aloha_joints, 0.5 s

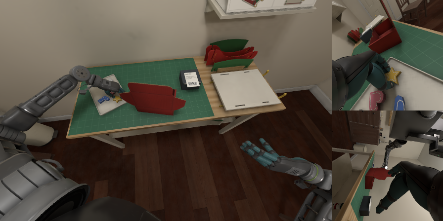R joints 2 34 15 110 119 -90 -125, 441 -246 159, 58 72 -37, -66 69 31, 96, tips 15 -12 123, 21 106 124, 4 106 125, -13 107 122. L joints -27 71 22 100 104 -66 -61, 422 478 19, 1 1 -100, -56 83 0, 29, tips 15 -23 124, 23 -66 126, 7 -68 125, -10 -40 62. Torso joints 266. Base. Camera 215 29 610, 39 20 -90, 46 -89 0
[-0.466, 1.236, 0.381, 1.746, 1.809, -1.151, -1.067, 0.30, 0.015, -0.023, 0.124, 0.023, -0.066, 0.126, 0.007, -0.068, 0.125, -0.010, -0.040, 0.062, 0.031, 0.596, 0.260, 1.925, 2.080, -1.564, -2.178, 1.00, 0.015, -0.012, 0.123, 0.021, 0.106, 0.124, 0.004, 0.106, 0.125, -0.013, 0.107, 0.122, 0.266, 0.000, 0.000, 0.000]

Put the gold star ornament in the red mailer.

[-0.476, 1.238, 0.442, 1.767, 1.808, -1.195, -1.034, 0.15, 0.015, -0.032, 0.122, 0.023, -0.062, 0.125, 0.006, -0.063, 0.124, -0.010, -0.041, 0.057, 0.032, 0.596, 0.260, 1.925, 2.079, -1.563, -2.178, 1.00, 0.015, -0.012, 0.123, 0.021, 0.106, 0.124, 0.004, 0.106, 0.125, -0.013, 0.107, 0.122, 0.266, 0.000, 0.000, 0.000]
